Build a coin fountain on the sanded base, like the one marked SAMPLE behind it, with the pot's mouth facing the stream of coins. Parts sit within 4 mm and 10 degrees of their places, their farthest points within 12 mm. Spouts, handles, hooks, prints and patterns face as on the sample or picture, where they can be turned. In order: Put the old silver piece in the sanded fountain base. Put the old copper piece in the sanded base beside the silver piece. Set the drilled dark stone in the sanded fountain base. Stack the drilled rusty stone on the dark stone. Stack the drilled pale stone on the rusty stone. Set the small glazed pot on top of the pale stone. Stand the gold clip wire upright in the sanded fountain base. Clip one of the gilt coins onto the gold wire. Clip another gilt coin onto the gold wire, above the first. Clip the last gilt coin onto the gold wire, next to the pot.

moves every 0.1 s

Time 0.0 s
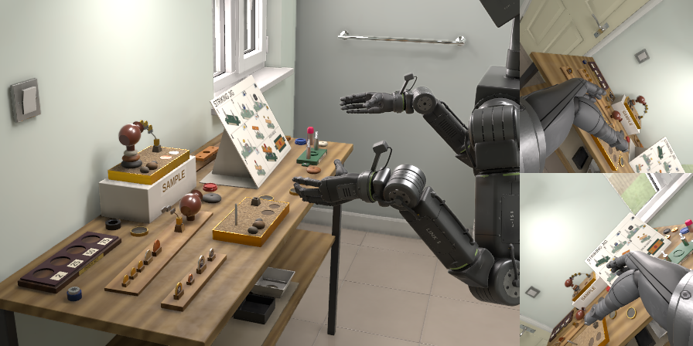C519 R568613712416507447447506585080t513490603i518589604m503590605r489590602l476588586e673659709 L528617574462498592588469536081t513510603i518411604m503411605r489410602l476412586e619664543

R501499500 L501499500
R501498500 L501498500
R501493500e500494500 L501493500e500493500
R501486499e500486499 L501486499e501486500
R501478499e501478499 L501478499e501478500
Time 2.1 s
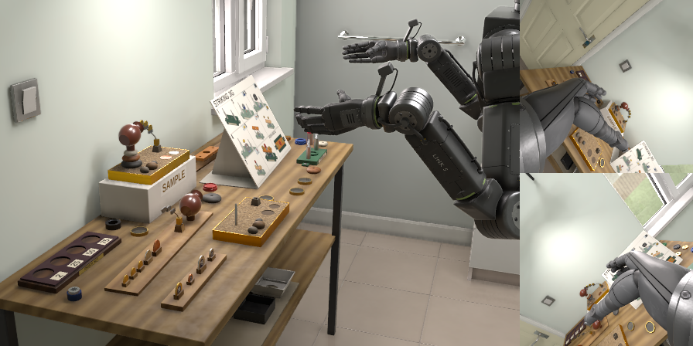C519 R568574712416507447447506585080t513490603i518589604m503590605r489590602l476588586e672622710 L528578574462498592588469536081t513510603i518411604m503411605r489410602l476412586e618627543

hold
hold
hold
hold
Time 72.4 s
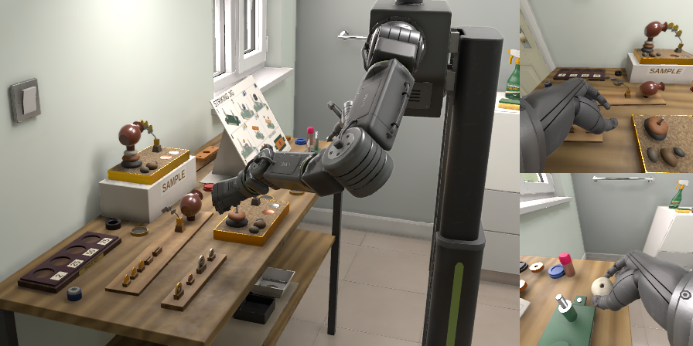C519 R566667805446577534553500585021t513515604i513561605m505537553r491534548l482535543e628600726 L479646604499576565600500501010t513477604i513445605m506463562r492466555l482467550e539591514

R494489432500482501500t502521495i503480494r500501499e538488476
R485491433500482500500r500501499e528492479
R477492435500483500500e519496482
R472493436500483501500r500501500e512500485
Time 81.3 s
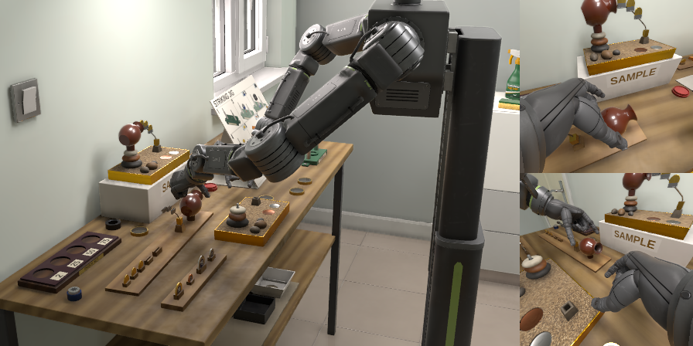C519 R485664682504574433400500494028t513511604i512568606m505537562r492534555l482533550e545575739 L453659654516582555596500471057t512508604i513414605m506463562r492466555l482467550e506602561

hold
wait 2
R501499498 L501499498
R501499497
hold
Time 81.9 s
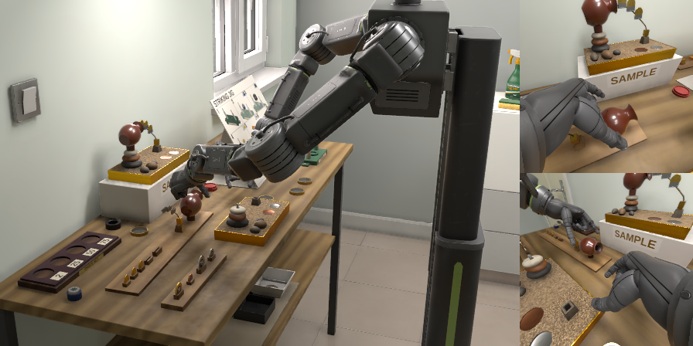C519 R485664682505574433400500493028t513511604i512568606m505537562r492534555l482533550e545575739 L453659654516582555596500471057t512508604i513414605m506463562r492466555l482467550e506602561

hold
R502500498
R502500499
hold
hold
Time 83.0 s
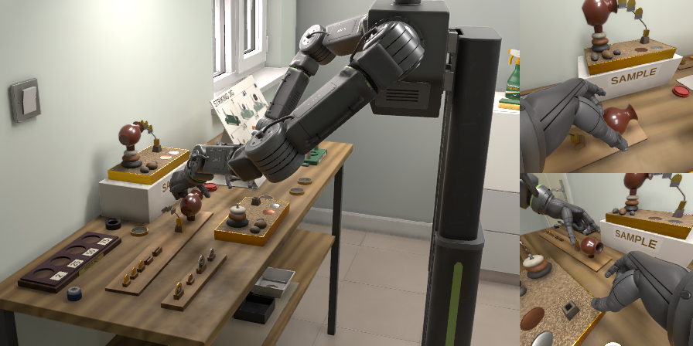C519 R485664682505574433400500494028t513511604i512568606m505537562r492534555l482533550e545575739 L453659654516582555596500471068t512510603i518411604m503446597r492466555l482467550e506602561

Lm501461517
Lm502475503
Lm501487499
hold
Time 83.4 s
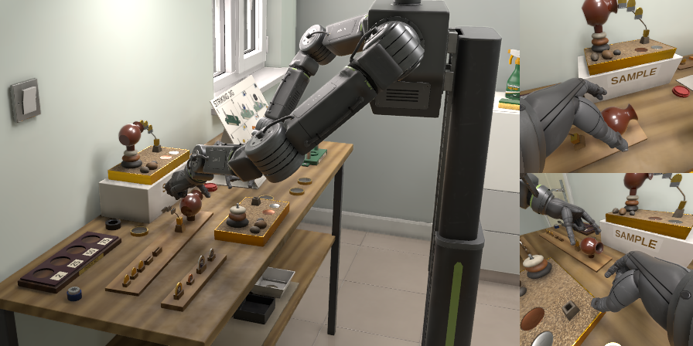C519 R485664682505574433400500493028t513511604i512568606m505537562r492534555l482533550e545575739 L453659654516582555596500471081t512510603i520411604m505412606r492466555l482467550e506602561

hold
L502508499t500491501i500505501m500505500
L502517499500501500500t500486501i500510501m500511500
L503522499t500485501i500513501m500512500
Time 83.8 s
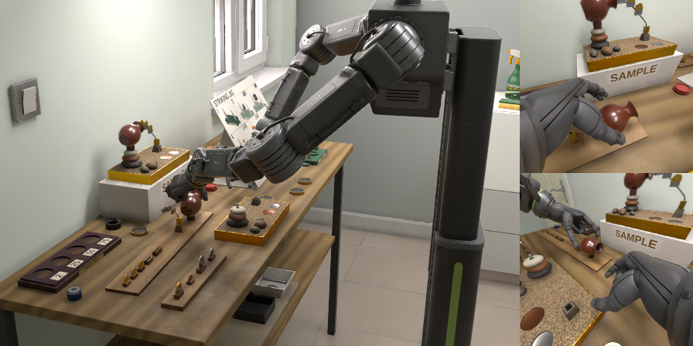C519 R485664682505574433400500493028t513511604i512568606m505537562r492534555l482533550e545575739 L453662654517582555596500471068t512500605i519419606m505418605r492466555l482467550e506602561

L502520499t500488500i500511500m500511500
L502513499t500495500i500510500m500512500
Lt500494500i500508500m500507500
L501502499t500493500i500499500m500501500
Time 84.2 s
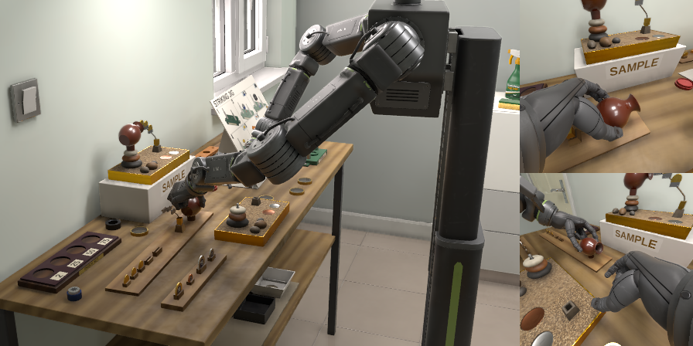C519 R485664682505574433400500494028t513511604i512568606m505537562r492534555l482533550e545575739 L453666654517582555595500470052t513493605i520429606m505427606r492466555l482467550e507604564

Lt500486499i500501500m500502499r500500498l500500498
Lt500480498i499505500m500506499
Lt500483498i499507500r500500497
Lt499483498i499509500m500509499l500500498
Lr500500498
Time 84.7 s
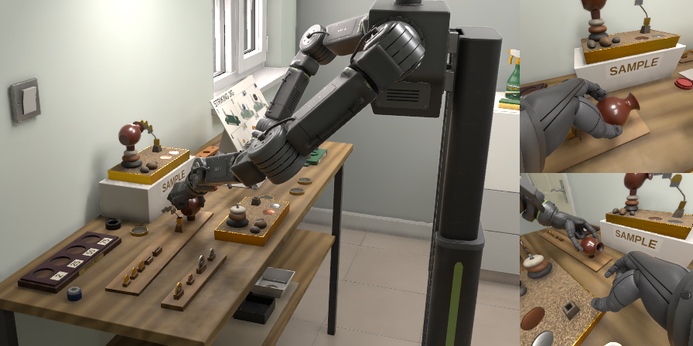C519 R486664682505574433400500494028t513511604i512568606m505537562r492534555l482533550e545575739 L453666654517582555595500470050t514490605i520427606m506426605r492466552l482467548e507604564

Lr500500498l501500498
Lt499483497r500500498l501500498
hold
Lr500500498l500500498
L501499500
L501495500
L501490499r499499499l500499499
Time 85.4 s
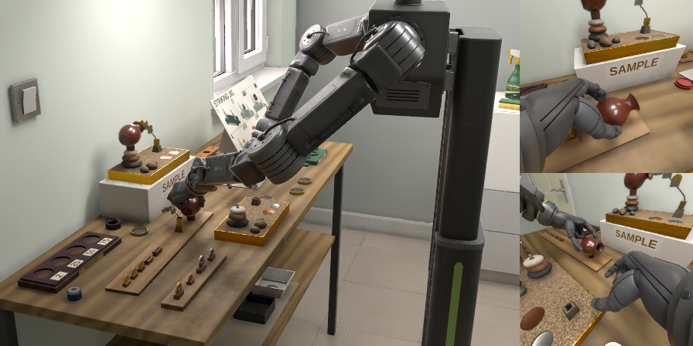C519 R485664682505574433400500493028t513511604i512568606m505537562r492534555l482533550e545575739 L453666654517582555595500470050t512490604i520428606m506427605r492466549l483467544e507604564

L501484499e495492494
L505476497
L512469493
L523467487500501500500t502483498r500499499l500499499
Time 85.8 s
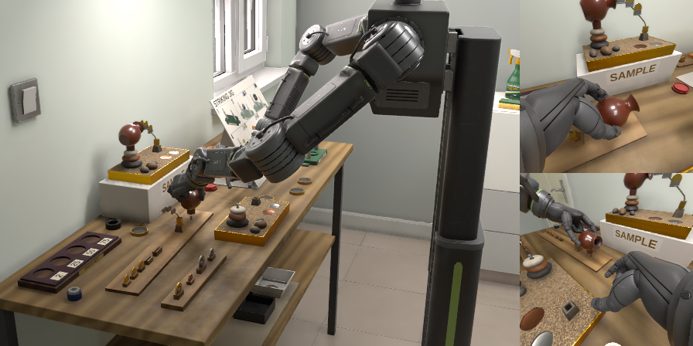C519 R485664682505574433400500493028t513511604i512568606m505537562r492534555l482533550e545575739 L454660653517582555596500470050t512490604i520428606m506426605r491466548l482466544e506601560

L535469480
L544473475
L549475472
L550477471501502500500
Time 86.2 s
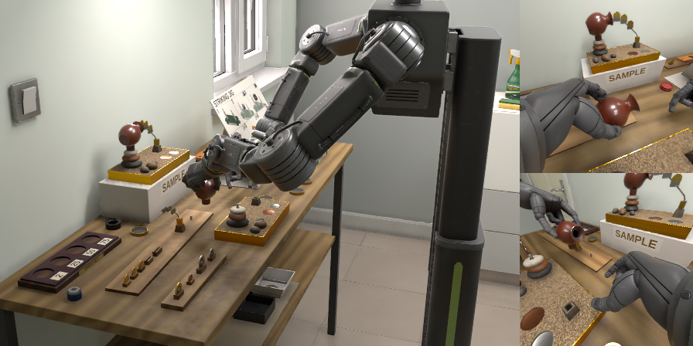C519 R485664682505574433400500493028t513511604i512568606m505537562r492534555l482533550e545575739 L466650646517582555595501470050t512490605i520428606m506426605r492465547l482465543e512601546

L549478472e521491459
L545481474
L539486478
L529494484
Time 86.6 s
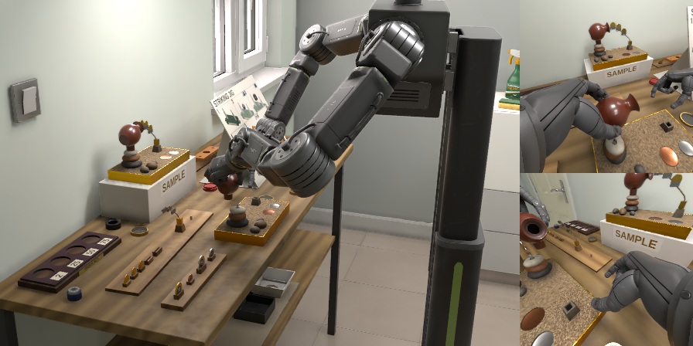C519 R485664681505574433400500493028t513511604i512568606m505537562r492534555l482533550e545575738 L481644637517582555595501469050t512490605i520428606m506426605r492465547l482465543e519599534

L518503491
L509507496
hold
hold
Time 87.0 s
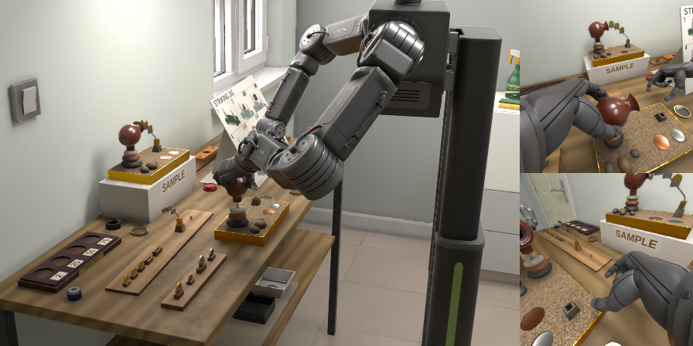C519 R485664682505574433400500494028t513511604i512568606m505537562r492534555l482533550e545575738 L485645635518582555595501468050t512490605i520428606m506426605r492465547l482465543e521599531

hold
hold
L501501499500502500500
L501503499500502499500
L501505499
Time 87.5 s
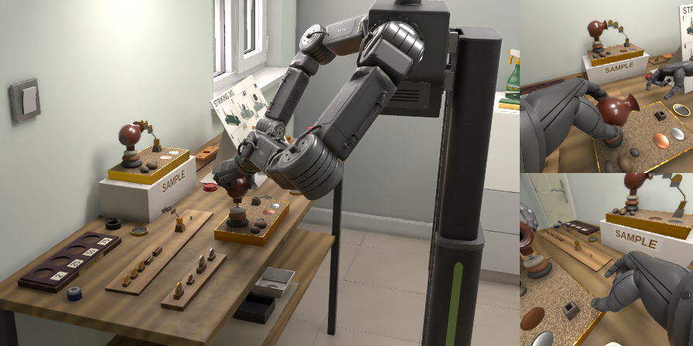C519 R485664681505574433400500493028t513511604i512568606m505537562r492534555l482533550e545575738 L485646635519582555594500467050t512490605i520428606m506426605r492465547l482465543e521599531

L501506500
L501507500t503483497r500499499
L501507500
L501505499
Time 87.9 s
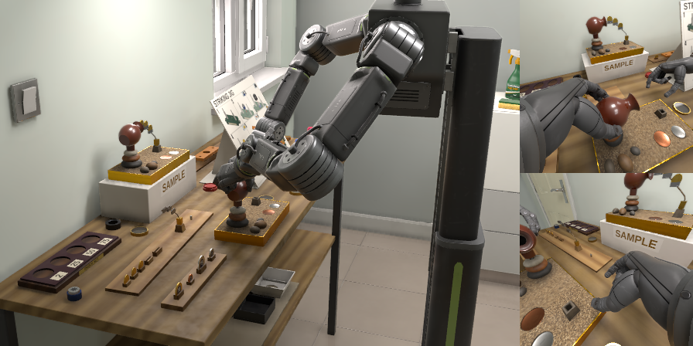C519 R485664682505574433400500493028t513511604i512568606m505537562r492534555l482533550e545575738 L485648635520581555594500467050t514490604i520427606m506427605r492464547l482465543e521599532

hold
hold
L501500500
Lt500483498
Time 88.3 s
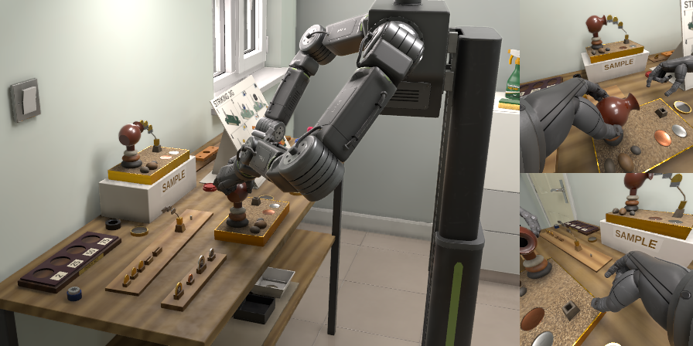C519 R485664682505574433400500494028t513511604i512568606m505537562r492534555l482533550e545575738 L485649635520581555594500467050t514490604i520427606m506426605r492464547l482465543e522600532

hold
L501500500t500492500i500504500m500504500
L501501499t501500500i500499500m500501500
L501502499t501501500m500499500
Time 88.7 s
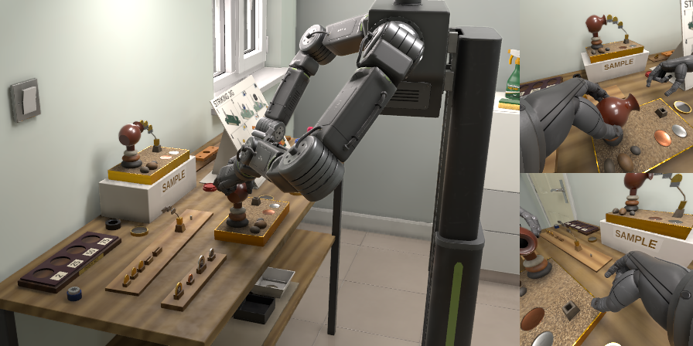C519 R485664682505574433400500494028t513511604i512568606m505537562r492534555l482533550e545575738 L485649635520581555594500467052t513491605i520427606m506426605r492464547l482465543e522600532

Lt501501500i500498500m500498500
L501500500t500501500i500498500m500498500
Lt500502500i500497500m500497500
Lt500511500i500491500m500492500r500501503l500501503
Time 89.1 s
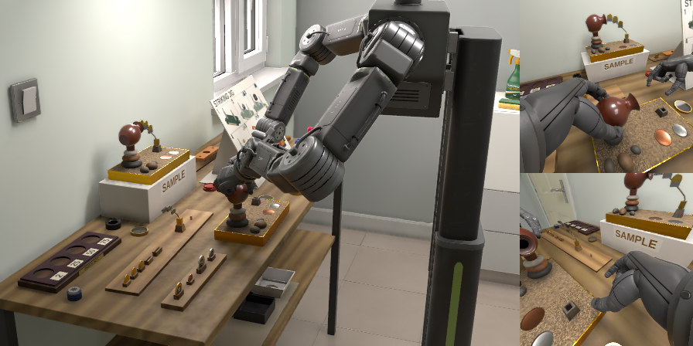C519 R485664682505574433400500494028t513511604i512568606m505537562r492534555l482533550e545575738 L485650635520581555594500467056t514493605i520424606m506424605r492464547l482465543e522600532

Lt499512500i500491500m500492500
Li500495500m500496500r500502506l501502505
Li500500499r500501503l500500503
R500499498t500503500i501497500 L501498499i500502500
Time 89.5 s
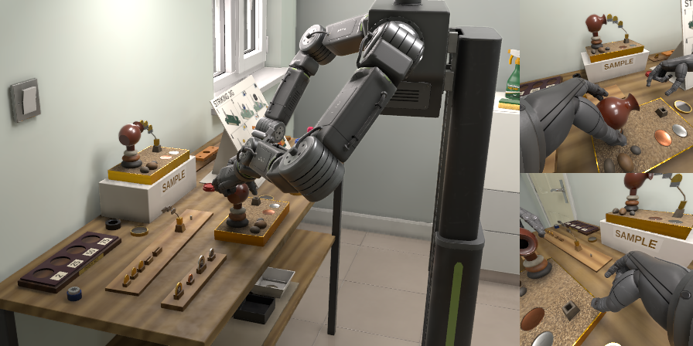C519 R485664682505574433400500493028t513511604i512568606m505537562r492534555l482533550e545575738 L485650635520581555594500467075t513504605i520417606m506417605r492466552l482467547e522600532

R495499492502502500500t500505500i501495500 L500492494r500500502l500500501
R489499484504503500500i500495500 L498485489l500500501
R484499476505505499500t500504500i500494500 L497481483
R482498474506505499500t500504500 L497481479r500500502l500500501
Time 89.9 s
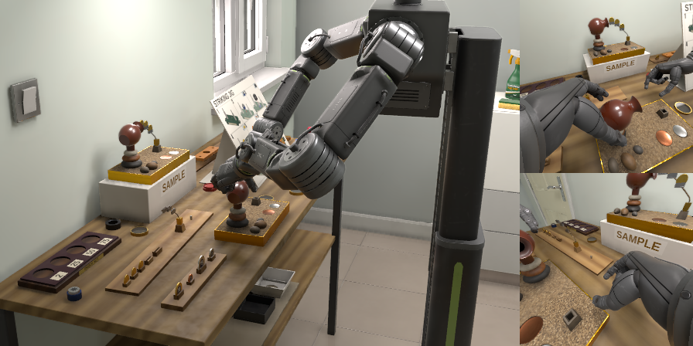C519 R482664677503576436400501496021t513516604i513562606m505537562r492534555l482533550e547580738 L484646632519581555594500467075t513505605i520418606m506417605r492466554l482466549e522597529

R482498477507506499500t500504500 L497482477
R479498478509507500500t500502500i500496499 L498483473500498500500l501501501
R472499470511510500500t500499500i500499500 L500487462500495500500
R464499460513512500500t500502499i500496499 L501491452500493500500
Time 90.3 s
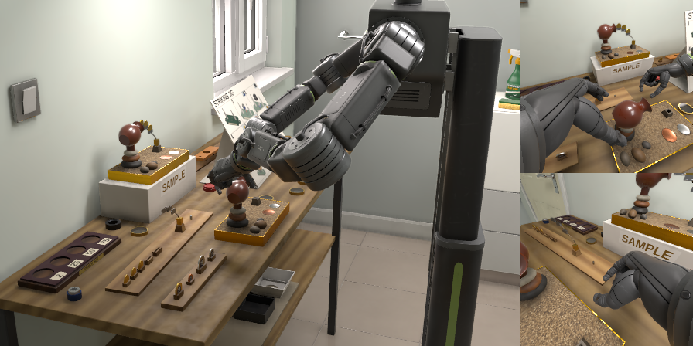C519 R475664669501582442400503502016t513519604i513558605m505537562r492534555l482533550e554597732 L483641623518582555595500469075t513505605i520418606m506417605r492466555l482467550e524590522

R459499453514514499500t500510498i501490498m500500499r500500498l500500499 L502495450500493500500e522470469
R458498450515515499500t501517496i502484495m500500497l501500498 L502496456500493501500e519473475
R459498451516515499500t499499501i499504501m500500501r500500501l500500501 L502497467
R461498453515514500500t500493502e462508433 L502498479499497500500
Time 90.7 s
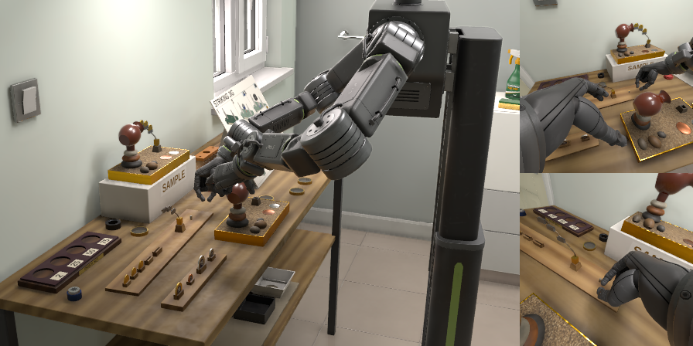C519 R461665654495590456402503518000t513530602i514547603m505537560r492534554l482533549e545607714 L483639608513582556597501476075t513505605i520418606m506417605r492466555l482467550e530582513

R464499456513512500500m500500502e464500435 L502498489
R469501460510509500500 L502499496500499500500
R477505466507506501500
R485509472 L501499501
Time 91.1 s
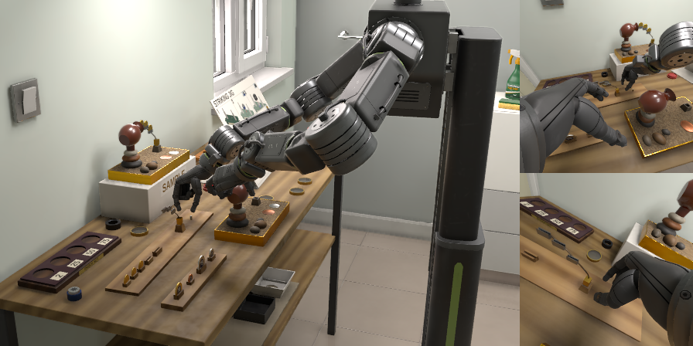C519 R450666642492595469404502529014t513520605i513558606m505537562r492534556l482533550e535607695 L483639605513582556597500478075t513505605i520418606m506417605r492466555l482467550e532579511

R492511480
R496510486
hold
R500503497
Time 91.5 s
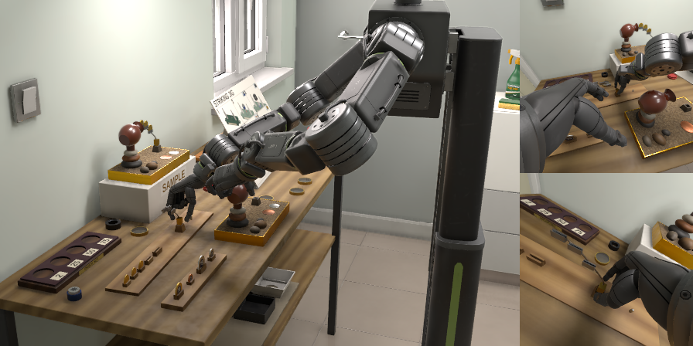C519 R448669636491595470405500530015t513520605i513558606m505537562r492534556l482533550e533607686 L483639606513582556597500478075t513505605i520418606m506417605r492466555l482467550e532580511

hold
hold
R501499501
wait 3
R501499503 L502499502
hold
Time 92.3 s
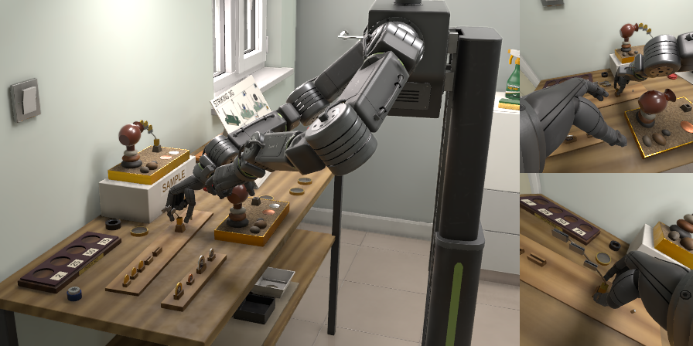C519 R447670636491595470405500530015t513520605i513558606m505537562r492534556l482533550e533607686 L483639606513582556597500478075t513505605i520418606m506417605r492466555l482467550e532580511

R501499503
hold
hold
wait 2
Lt500501500i498498500m499509500
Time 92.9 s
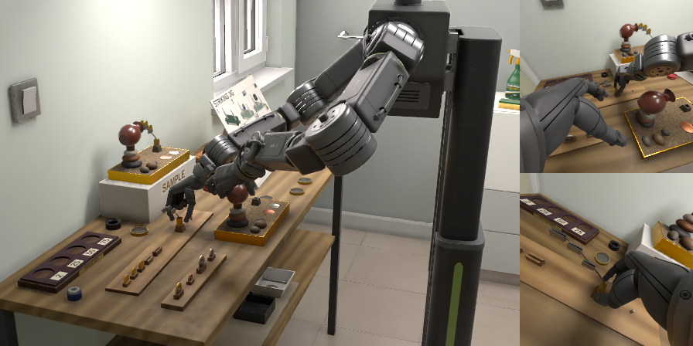C519 R447670636491595470405500530015t513520605i513558606m505537562r492534556l482533550e533607686 L483639606513582556597500478075t513505605i520417606m506418605r492466555l482467550e532580511

Lt500503499i496496499m498531488
Lt500505499i494495498m499543468
Lt500505499i495496498m501533462
Lm501515473
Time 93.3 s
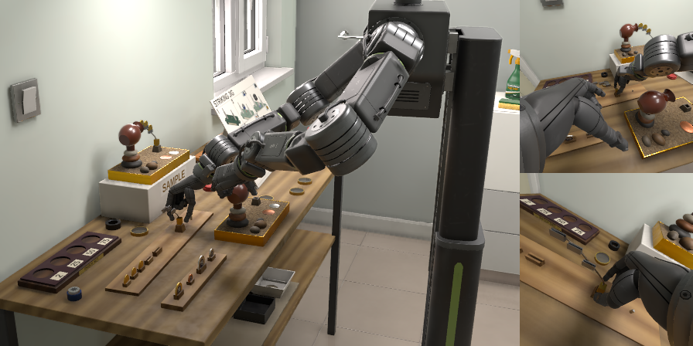C519 R447670636491595470405500530015t513520605i513558606m505537562r492534556l482533550e533607686 L483639606513582556597500478061t513510603i514412604m505462572r492466555l482467550e532580511

hold
Li499499500m500501494
hold
hold
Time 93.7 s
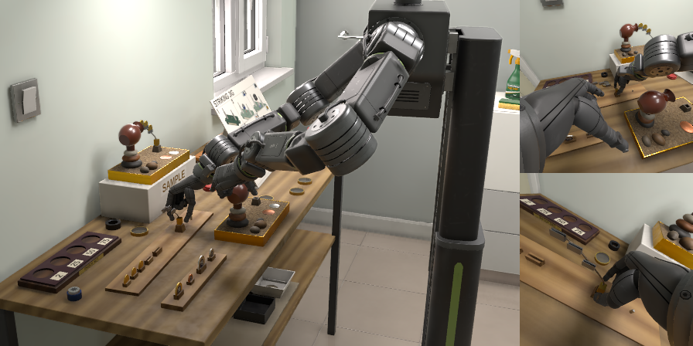C519 R447670636491595470405500530015t513520605i513558606m505537562r492534556l482533550e533607686 L483639606513582556597500478061t513510603i513410604m505463563r492466555l482467550e532580511

R501500501t499506500i500494500
R502501501
Rt500506500i501494500
Rt500505500i501494500
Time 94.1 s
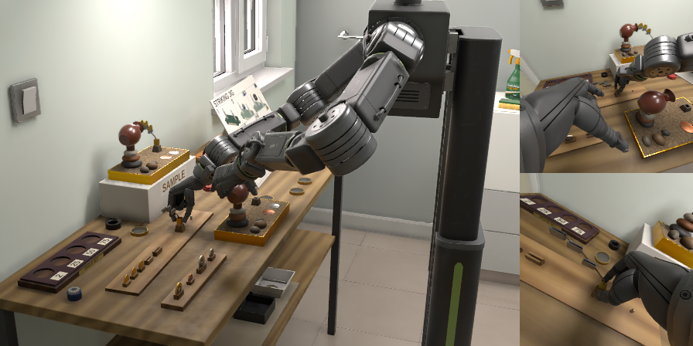C519 R447670636491595470405500530006t512526605i513552606m505536562r492534556l482533550e533607686 L483639606513582556597500478061t513510603i513411604m505463563r492466555l482467550e532580511

Rt500505500
R501499501t501511497i502488496m500500499r500500499l500500499
Rt503523490i504476489m500500497r500500497l501500498
Rt503527486i505473485
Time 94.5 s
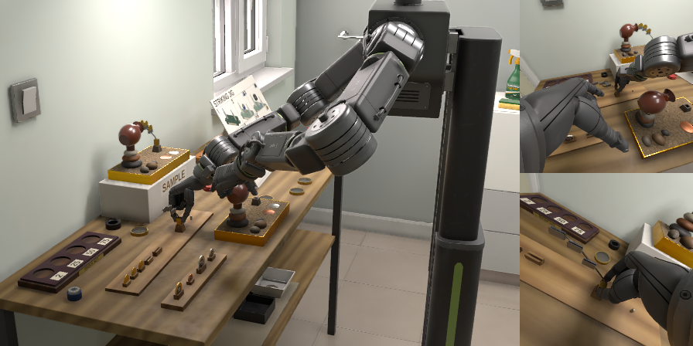C519 R447670636491595470405500530000t513530604i514548605m505537561r492534554l482533549e533607686 L483639606513582556597500478061t513510603i513411604m505463563r492466555l482467550e532580511

Rt503523489i504477488m500500497l501500498
Rt503521491i504478489m500500497r500500498l501500498
Rr500500498
Ri504479490m500500497r500500498l500500498
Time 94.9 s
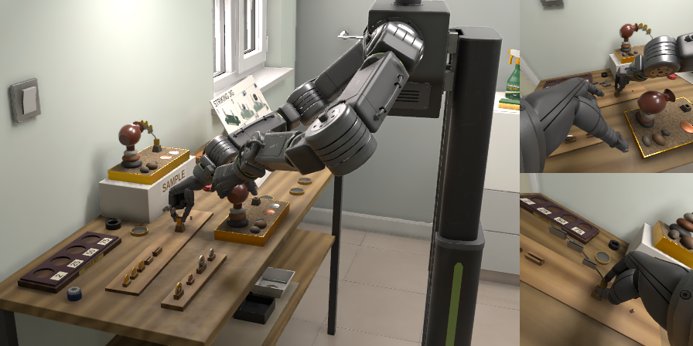C519 R447670636491595470405500530000t512529604i513548605m505537557r492534552l483533547e533607686 L483639606513582556597500478061t513510603i513411604m505463563r492466555l482467550e532580511

R502496501t503520492i504481491r500500498l500500498 Lt500495501i500505501
R502492501t503519492m500500497r500500498l500500498 Lt500489501i500511501
R502485501t503518493i504482492r500500498l500500498 Lt500488501i500511501
R501479501i503482492m500500498r500500498 Lt500487500i500512500
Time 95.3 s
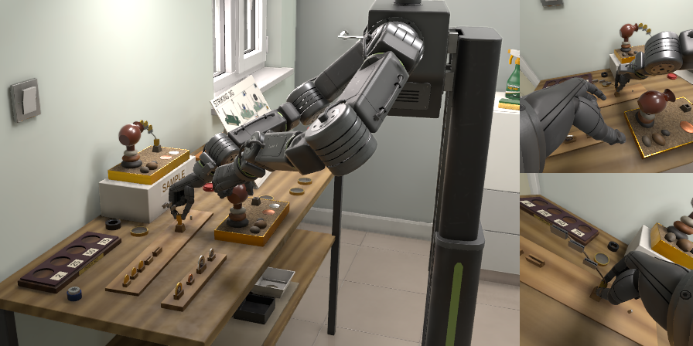C519 R447667636491595470405500530001t513529604i513548605m505537554r492533549l482533544e533607687 L483639606513582556597500478044t513499605i513422605m505463563r492466555l482467550e532580511

R506475505m500501498r500501498l500501499 Lt500488500i500513500
R516474512t502518493l500501499 Lt500496500i500503500
R528478521e514503540 Lt500493500i500507500m500500499
R540485529t506517493i498482491r499501499l500501499e523506548 Lt500499500i500503500m501500500
